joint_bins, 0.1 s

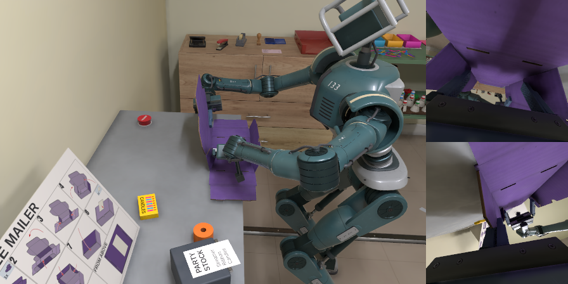R joints 54 29 -43 74 -69 79 -57, 528 -65 64, -12 89 -45, -98 -4 18, 3. L joints 98 56 -115 110 134 -36 -63, 429 98 37, 3 -76 -65, 100 4 0, 110. Torso joints 275. Base. Camera 434 1119 739, 5 -84 -54, -100 -7 1

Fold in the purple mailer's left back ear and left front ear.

127 128 128 127 128 128 127 1 124 134 131 122 132 120 118 255 131 128 128 128
